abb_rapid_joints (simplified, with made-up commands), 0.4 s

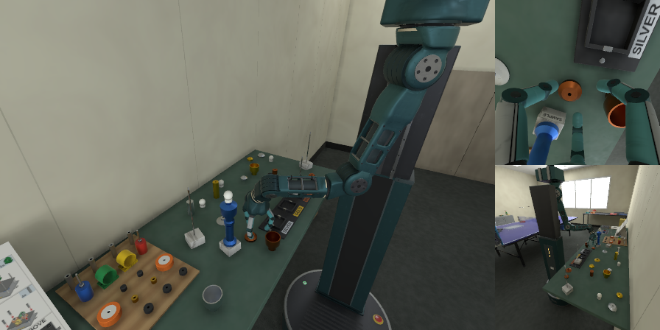R joints 57 8 84 -34 -70 -120, 241 -355 50, 0 0 -100, 37 93 0, 70, tips 0 -43 152, 37 22 153, -37 21 153. Torso joints 805. Base. Camera 853 -27 697, -76 -45 -47, -52 86 1
MoveAbsJ [57.0,8.1,83.9,-34.2,-70.1,-119.6], v10, fine, tool0;
g_MoveTo 69.6;
Set_thumb [0.0,-43.2,152.3];
Set_index [37.4,21.6,152.8];
Set_middle [-37.1,21.4,152.7];
Set_torso [805.3];
Set_base [0.0,0.0,0.0];

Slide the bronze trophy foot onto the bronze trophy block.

MoveAbsJ [57.3,8.4,78.4,-34.9,-65.3,-116.3], v60, fine, tool0;
Set_thumb [0.0,-43.0,152.3];
Set_index [37.5,21.6,152.7];
Set_middle [-37.1,21.9,152.6];
Set_base [0.1,0.0,0.0];
